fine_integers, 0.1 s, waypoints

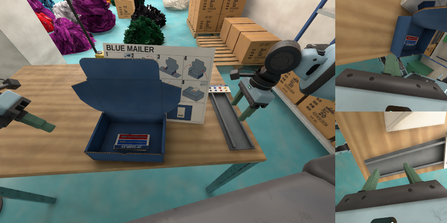R 457 -350 101, 2 14 -99, 98 -22 -2, 67. L 498 285 140, -15 -54 -83, -21 -80 56, 0. Base. Head -13 50. Camera 206 -18 473, 63 -15 -77, -23 -97 0
45698,-34985,10149,-23690,-19013,-1528,6706,49820,28494,14009,25326,-3313,-1076,0,0,0,0,-2284,8720

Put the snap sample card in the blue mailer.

56939,-38370,8993,-24099,-18670,-1623,6804,49839,28537,13955,25332,-3313,-1138,0,-17,89,-8,-2308,8715
